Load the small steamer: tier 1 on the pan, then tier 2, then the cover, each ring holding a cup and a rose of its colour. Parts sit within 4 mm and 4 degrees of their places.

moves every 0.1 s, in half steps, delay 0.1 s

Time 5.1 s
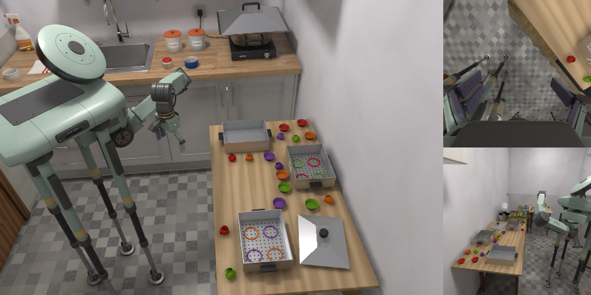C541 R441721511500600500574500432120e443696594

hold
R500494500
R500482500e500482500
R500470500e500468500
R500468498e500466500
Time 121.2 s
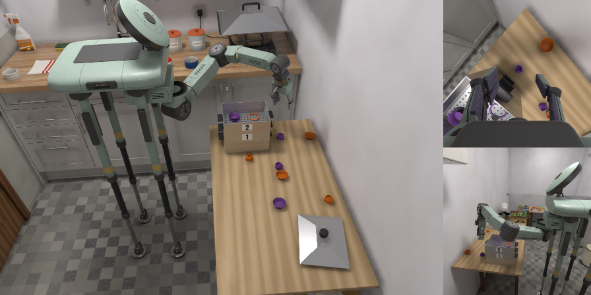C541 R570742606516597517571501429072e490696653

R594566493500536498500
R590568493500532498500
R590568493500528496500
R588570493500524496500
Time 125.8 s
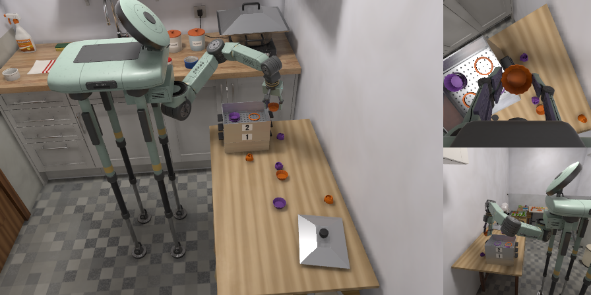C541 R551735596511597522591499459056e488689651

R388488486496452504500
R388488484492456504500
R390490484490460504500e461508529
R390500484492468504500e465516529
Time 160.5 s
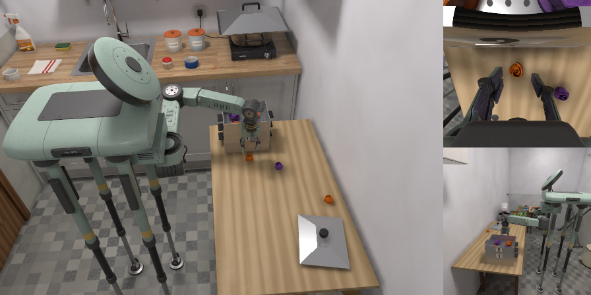C541 R523775564499600510600500505056e436709581

R498556500500510500497
R498564500500508500500
R500548500500504498492
R500528500
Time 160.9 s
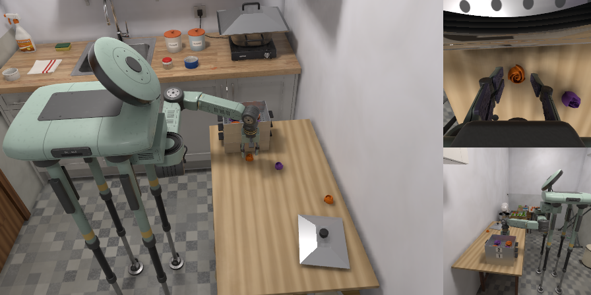C541 R523785564500600510600500500052e436714582

R500512500
hold
hold
R500500500500500500485
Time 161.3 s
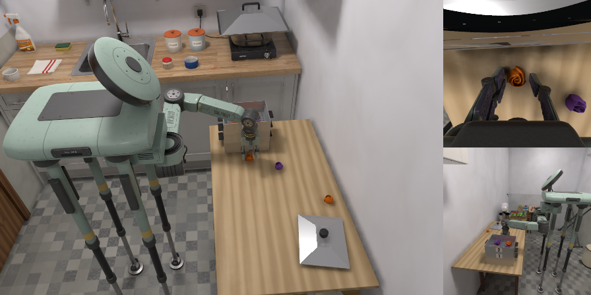C541 R523787564500599510600500500048e436716582

hold
hold
hold
hold
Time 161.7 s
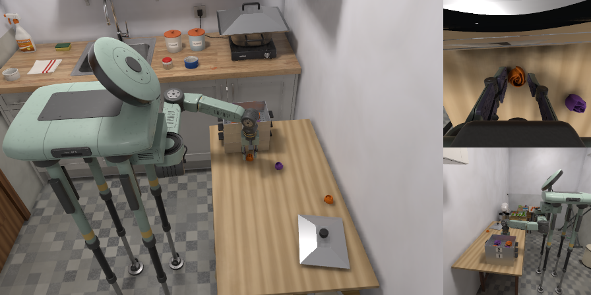C541 R523787564500599510600500500040e436716582

hold
hold
hold
R500470500
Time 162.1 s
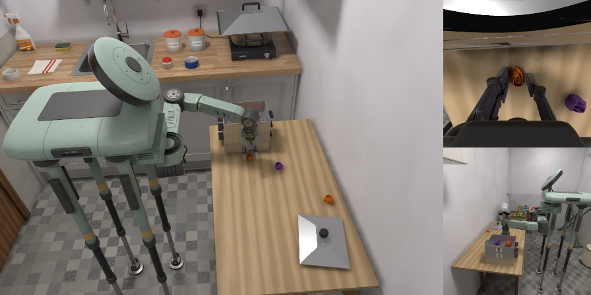C541 R523787564500599510600500500035e436716582

R500438500
R500410500
R500394500
R500388502
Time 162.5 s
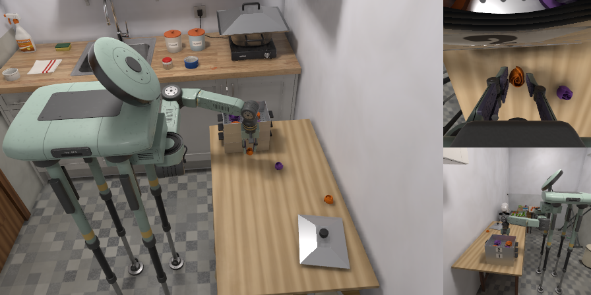C541 R523774564501599510600499500035e435710581

R500388502
R502386506
R504388514
R505404532
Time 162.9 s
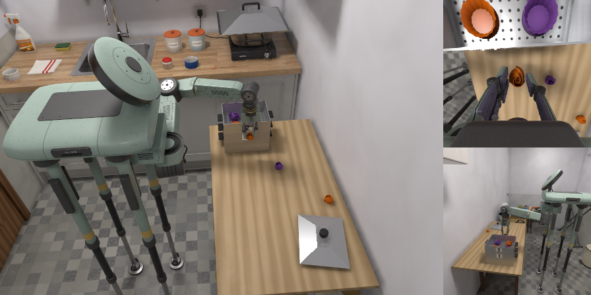C541 R523750565501599510600499500035e434699578

R510416554498498502500
R515442579
R519464597496496500500
R520478611496496500500
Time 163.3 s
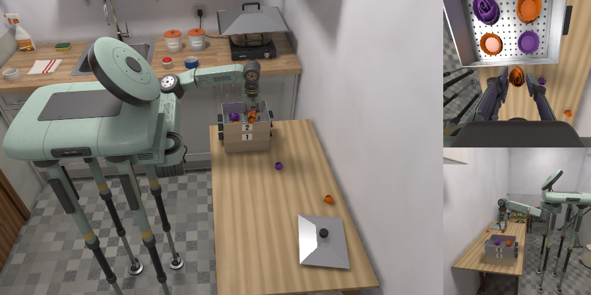C541 R526735578500600508600500501035e437694576

R520488613494496500500
R520498613498496500500
R520512611500496500500
R517536589502496500500
